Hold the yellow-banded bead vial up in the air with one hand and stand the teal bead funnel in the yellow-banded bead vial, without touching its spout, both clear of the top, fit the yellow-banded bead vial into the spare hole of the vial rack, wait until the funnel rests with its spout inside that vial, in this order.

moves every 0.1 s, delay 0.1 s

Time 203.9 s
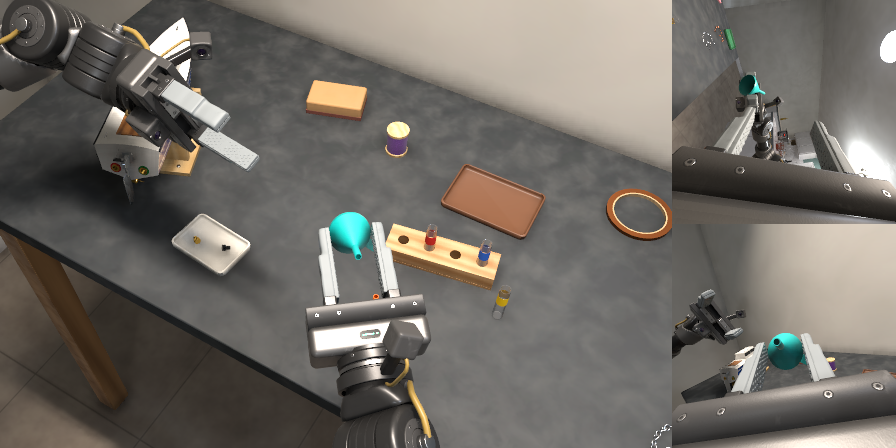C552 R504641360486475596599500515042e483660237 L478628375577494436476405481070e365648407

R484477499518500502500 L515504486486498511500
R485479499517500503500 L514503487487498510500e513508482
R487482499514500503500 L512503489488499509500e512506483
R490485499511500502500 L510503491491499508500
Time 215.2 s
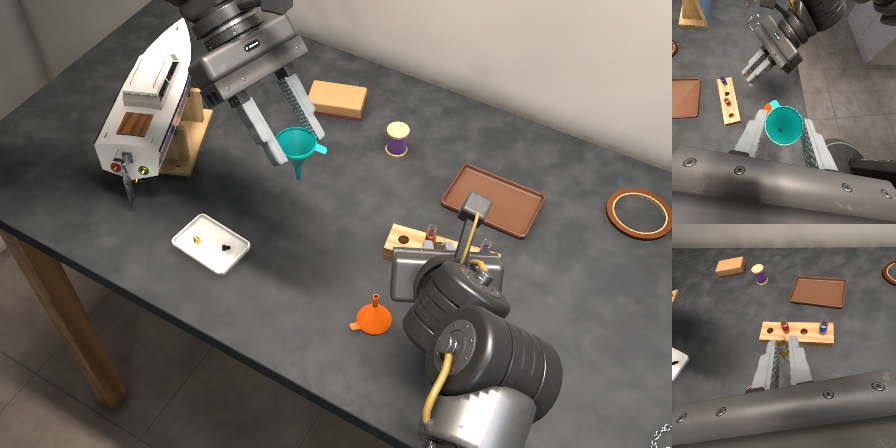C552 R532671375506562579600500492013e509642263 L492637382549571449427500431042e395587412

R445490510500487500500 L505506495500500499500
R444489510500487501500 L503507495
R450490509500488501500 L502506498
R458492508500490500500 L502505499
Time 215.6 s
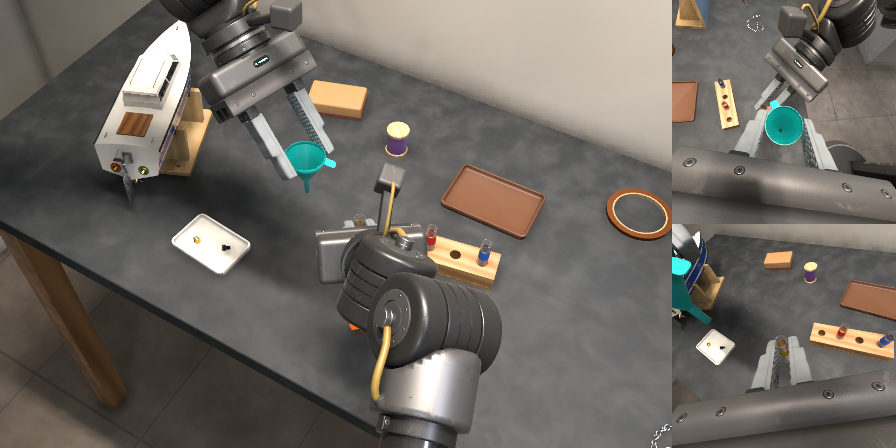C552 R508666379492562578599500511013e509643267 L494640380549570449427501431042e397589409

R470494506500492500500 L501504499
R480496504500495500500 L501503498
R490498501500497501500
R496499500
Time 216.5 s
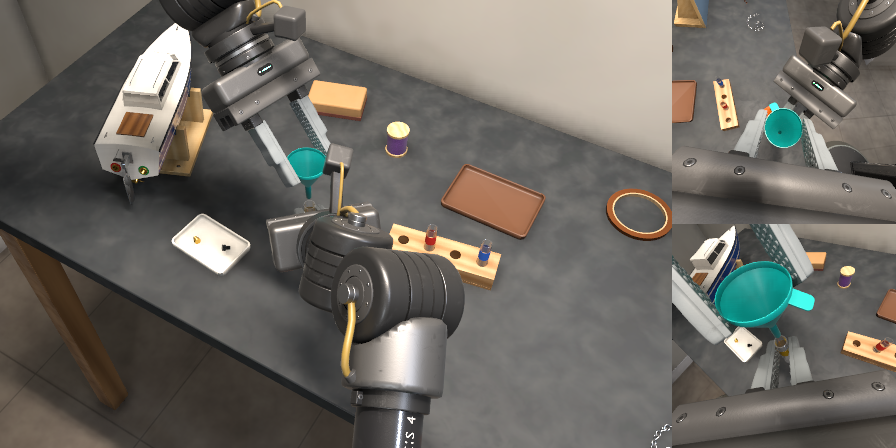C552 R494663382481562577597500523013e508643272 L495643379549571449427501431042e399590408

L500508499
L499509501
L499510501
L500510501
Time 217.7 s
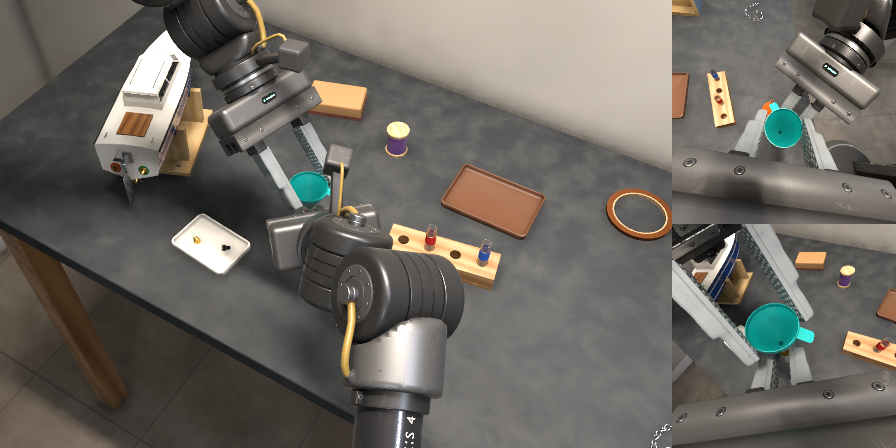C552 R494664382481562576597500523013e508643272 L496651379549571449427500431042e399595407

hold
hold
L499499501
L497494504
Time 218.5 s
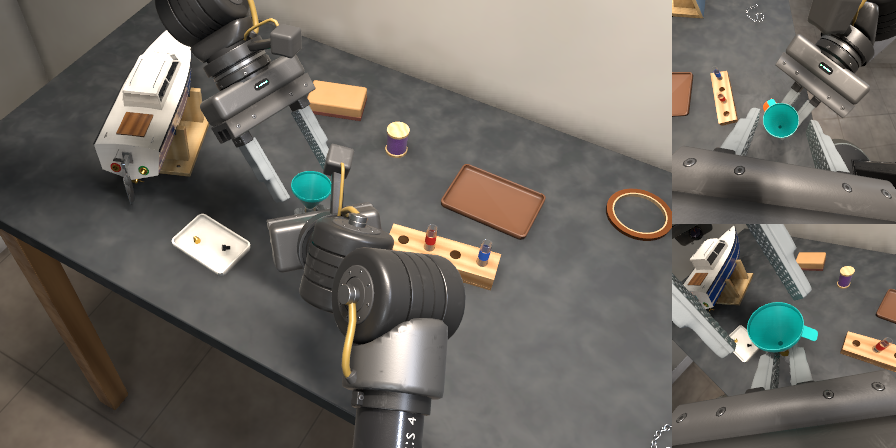C552 R494664382481562577597500523013e508643272 L493648381549571449427500431059e396593410

R500500499 L474489527
L472491529
R502500500500501499500 L474492526
R508501502499502499500 L480494520
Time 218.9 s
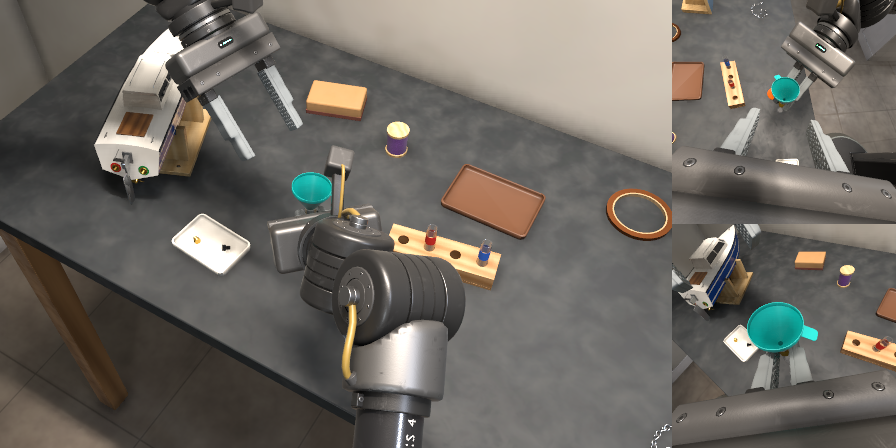C552 R494664382481562577597500523013e508643272 L483643392549571449428501431059e386590420

R515502503497504500500 L487496513
R526503505495508500500e503494512 L494498507
R536504508493511500500
R544504510492512500500
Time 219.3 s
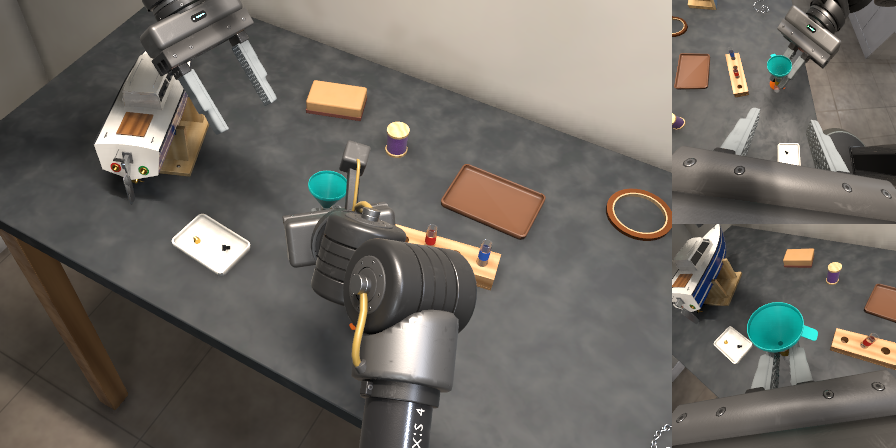C552 R500665383487565575599501517013e509642274 L476641399549571449427501431059e380589424

R549505511491514500500
R551505511490515499500
R549505510490515499500
R547505509491514499500
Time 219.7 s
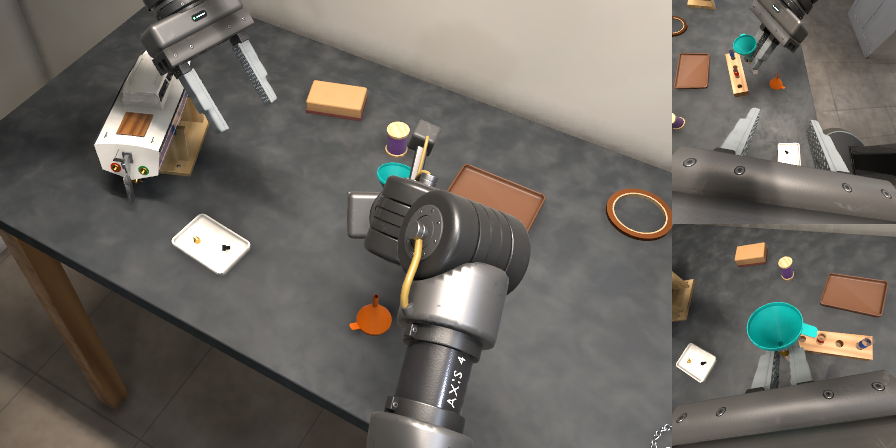C552 R521667388500574567600502497013e512635284 L476641399549571449427500431059e380589424

R544507509492513499500
R533511507494510499500
R522515505496507499500
R512519503498504499500
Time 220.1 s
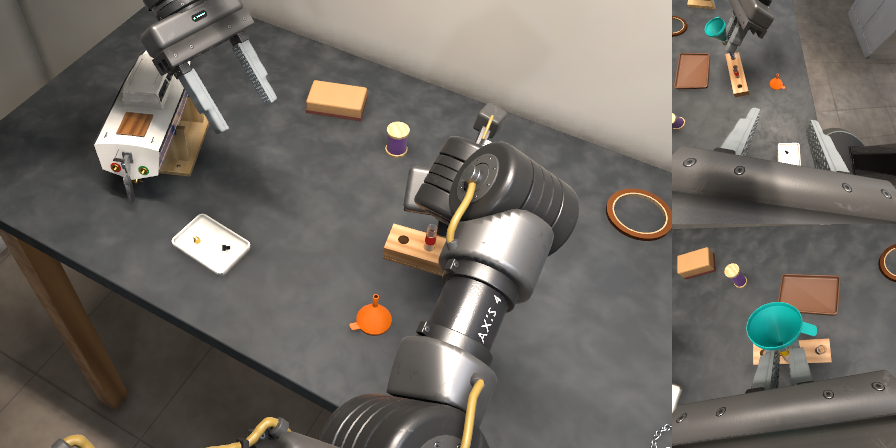C552 R539671391512581557598500479013e513627295 L476641399549571449427500431059e380589424

R505522501
R501521500
R500516501500500500500
R500509501
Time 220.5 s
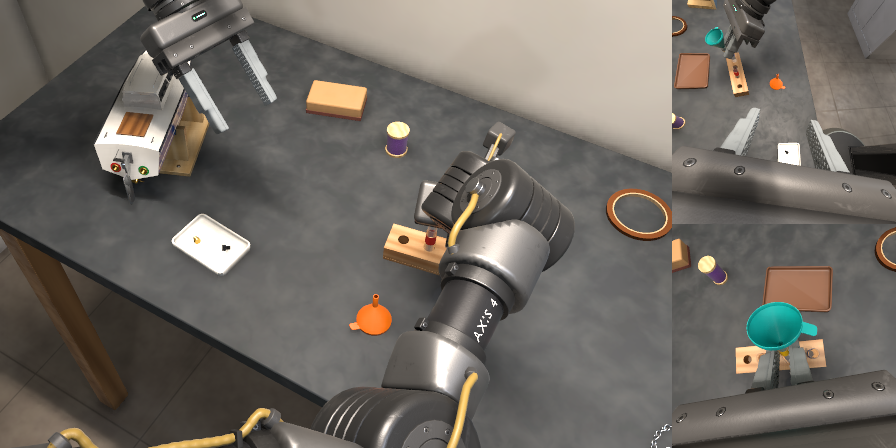C552 R542679392514582555597499476013e512629296 L476641399549571449427500431059e380589424

R499503500
hold
hold
R499503499
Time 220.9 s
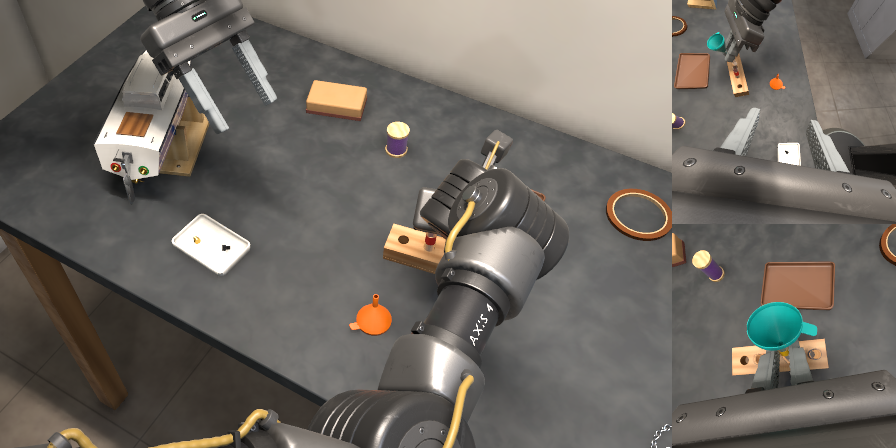C552 R542682392514583555597499476013e511630296 L476641399549571449427500431059e380589424

R499507499500500501500
R499508500
R500505501
R500503501
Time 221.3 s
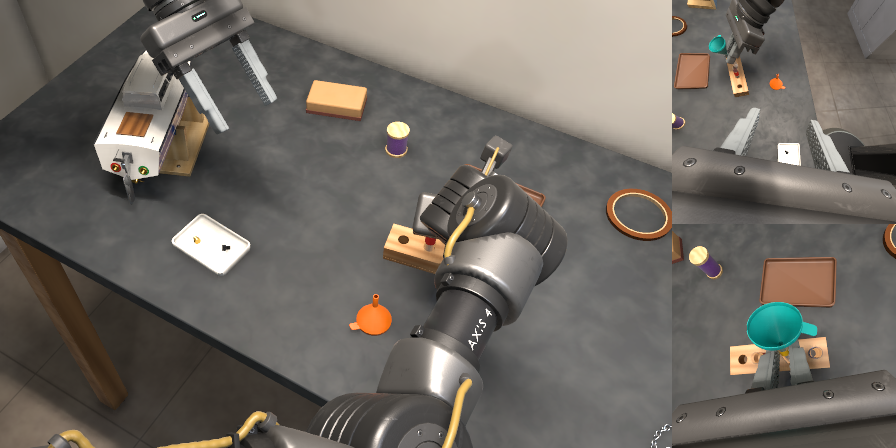C552 R542684392514583555597500476013e511631296 L476641399549571449427500431059e380589424

R500501501
R500501501501500500500
R500501501503500499500
R500502499508500498500e497516481
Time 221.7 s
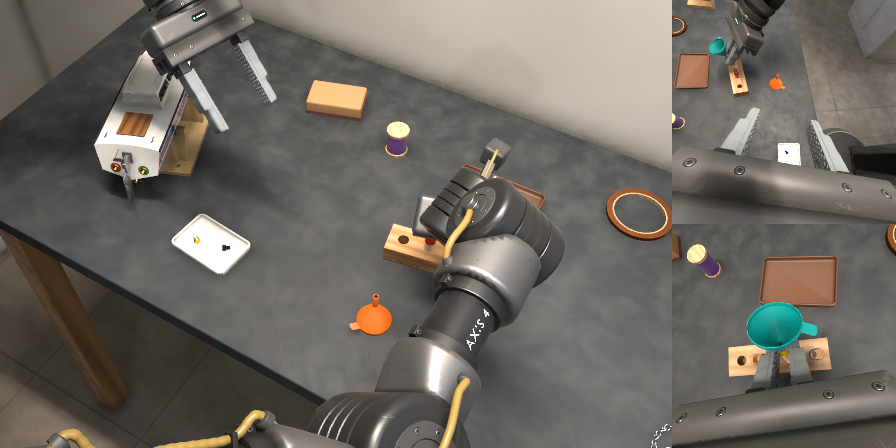C552 R542685392514583555597500476013e511631297 L476641399549571449427500431059e380589424

R499501497512500497500
R499500496510500498500
hold
hold
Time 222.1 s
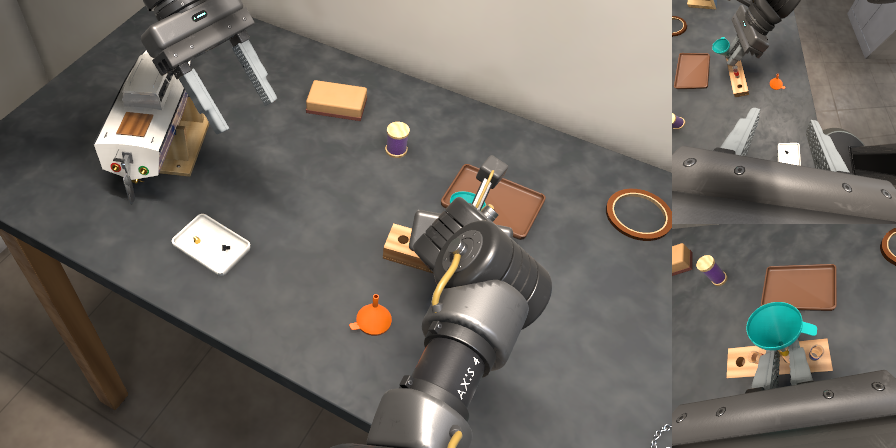C552 R542685392516574565597500476013e510638288 L476641399549571449427500431059e380589424

hold
R500502499506500498500
R499503496511500497500
R499505495511500497500
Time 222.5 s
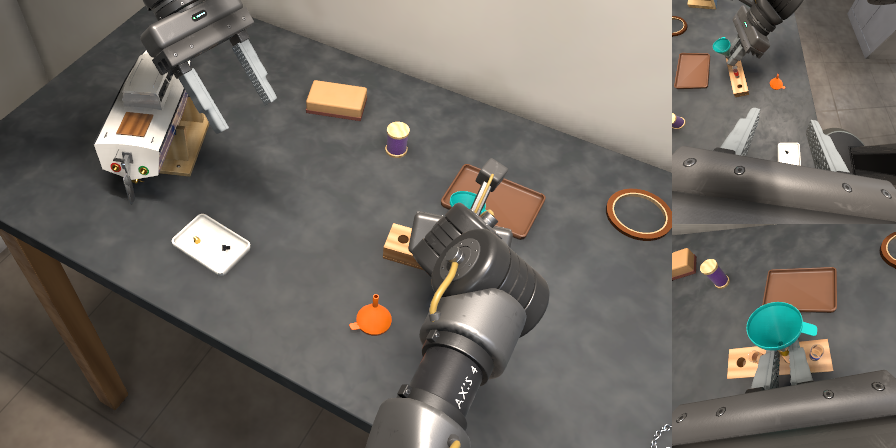C552 R542686392517571568597500476013e509639286 L476641399549571449427500431059e380589424

R499506497508500498500
R499507499
R499505500
R499503500
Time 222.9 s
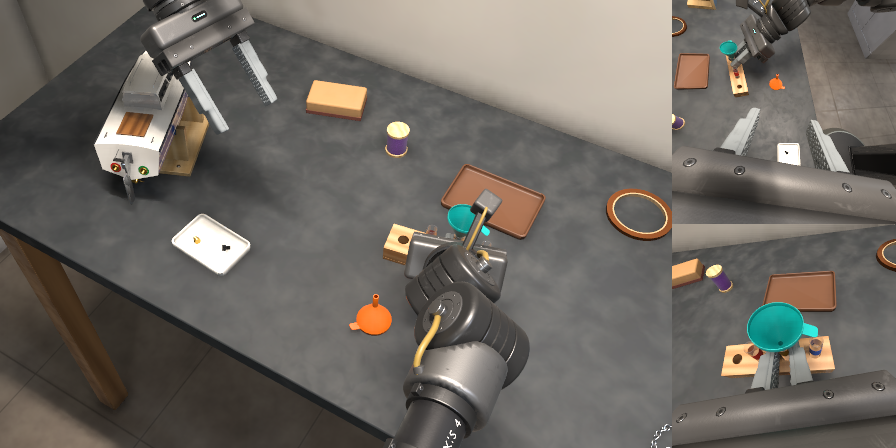C552 R542688390519563576597500476013e507644279 L476641399549571449427500431059e380589424

R500502499
hold
hold
hold
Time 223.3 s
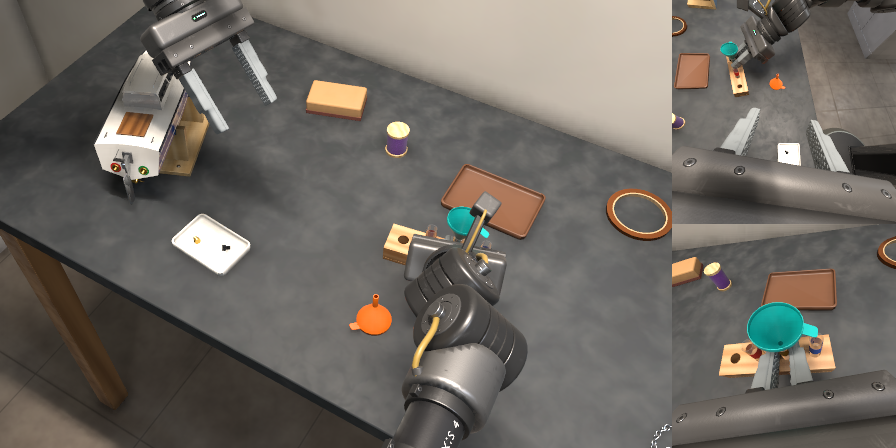C552 R542689390519563576597500476013e506644279 L476641399549571449427500431059e380589424

R499500500500500500510
R499500500500500500509
R500500500
hold
R500499499
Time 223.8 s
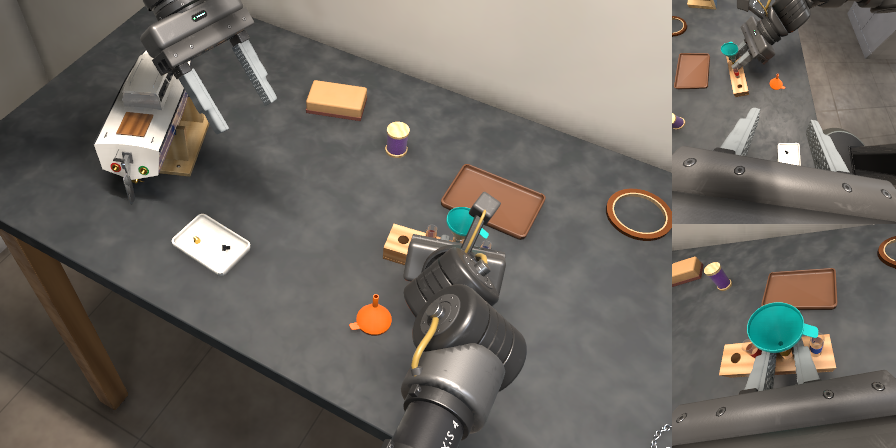C552 R541689390519563576597500476022e506644279 L476641399549571449427500431059e380589424

R498495495
R497491490
R496488485
R496485482
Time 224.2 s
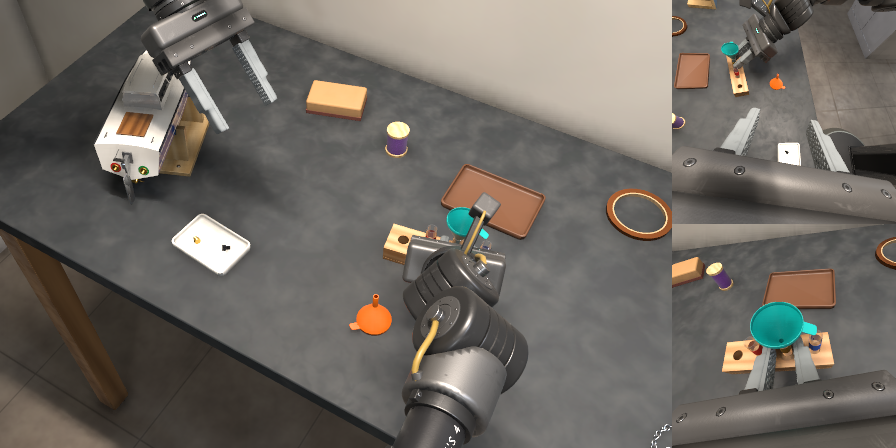C552 R541687388519563575597500476022e507644276 L476641399549571449427500431059e380589424

R496483480
R495482480500501500540
R495476480498504501540
R496469479495506501540e508487489
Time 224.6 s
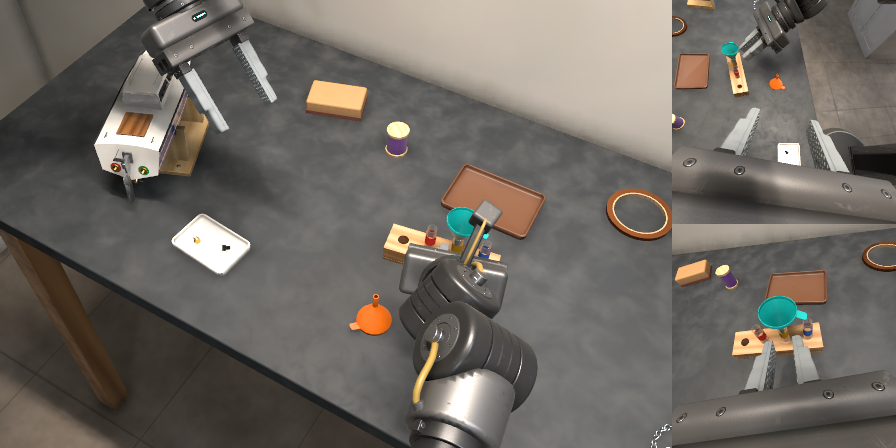C552 R539681381519563576597500475022e509642267 L476641399549571449427500431059e380589424

R497466481494508501540
R498470484494508502528
R498478489496506502500
R499485493497504501500
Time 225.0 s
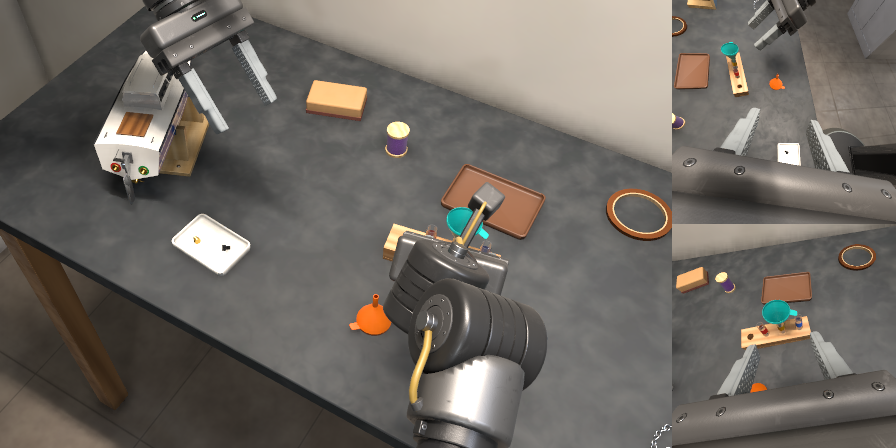C552 R537669372526568569594499466064e513636264 L476641399549571449427500431059e380589424

R500492497498502501500
hold
hold
hold
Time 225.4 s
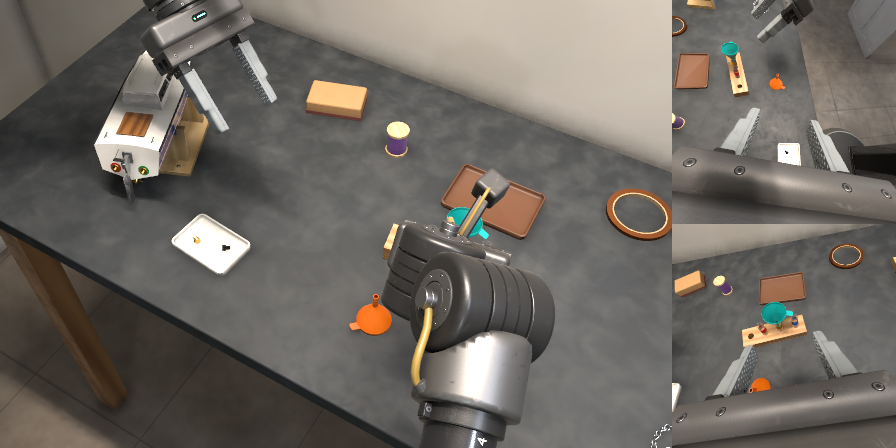C552 R537663370528570565592500461070e515633265 L476641399549571449427500431059e380589424

hold
hold
hold
hold
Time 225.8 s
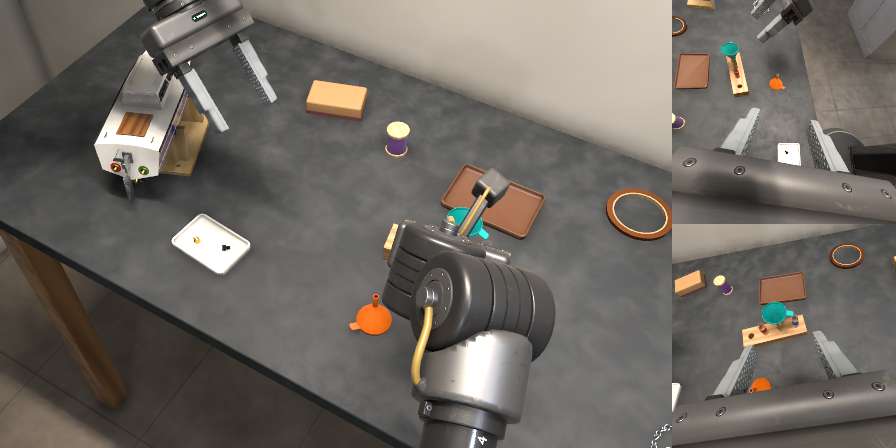C552 R537663370528571565592500461070e515633265 L476641399549571449427500431059e380589424

hold
hold
hold
hold
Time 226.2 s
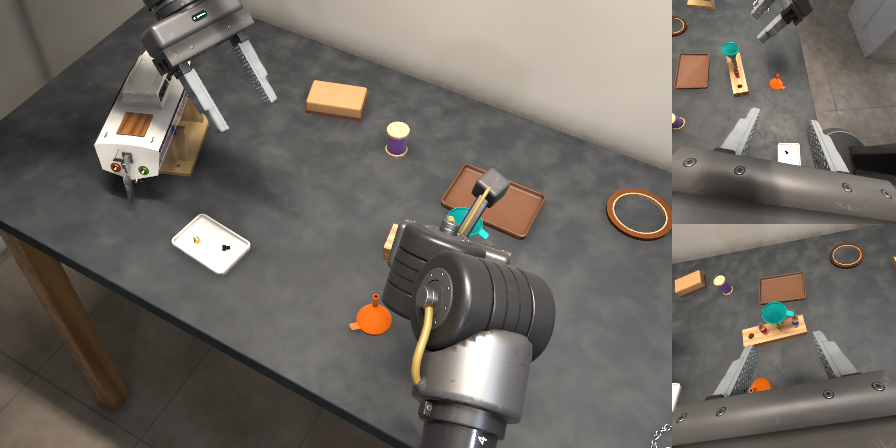C552 R537663370528571565592500461070e515633265 L476641399549571449427500431059e380589424

hold
hold
hold
hold
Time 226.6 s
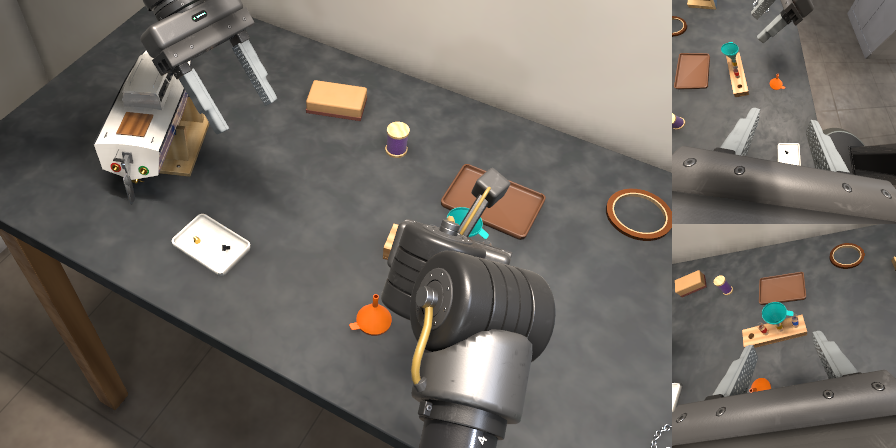C552 R537663370528571565592500461070e515633265 L476641399549571449427500431059e380589424

hold
hold
hold
hold
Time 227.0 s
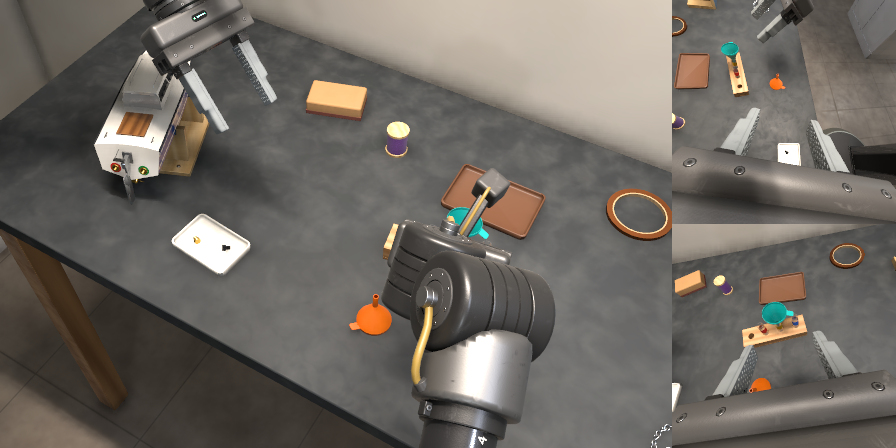C552 R537663370528571565592500461070e515633265 L476641399549571449427500431059e380589424

hold
hold
hold
hold
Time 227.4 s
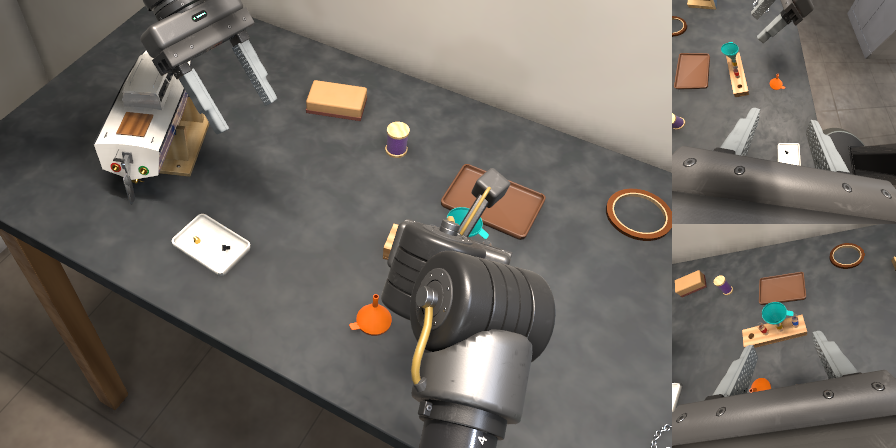C552 R537663370528571565592500461070e515633265 L476641399549571449427500431059e380589424

hold
hold
hold
hold
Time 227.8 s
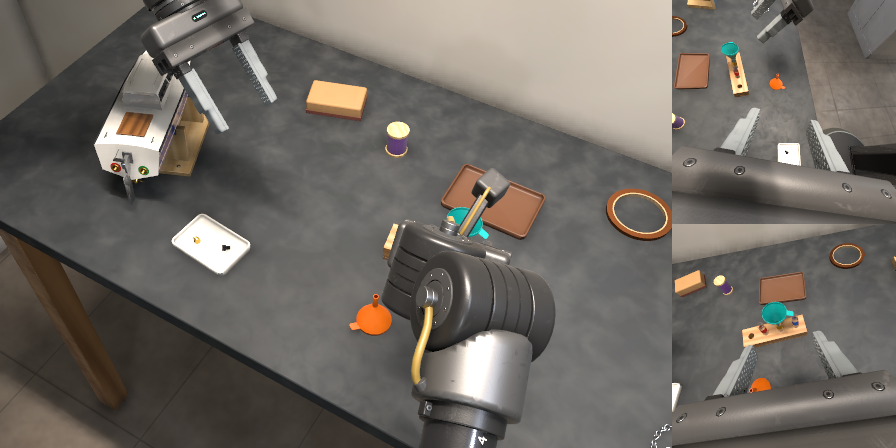C552 R537663370528571565592500461070e515633265 L476641399549571449427500431059e380589424

done
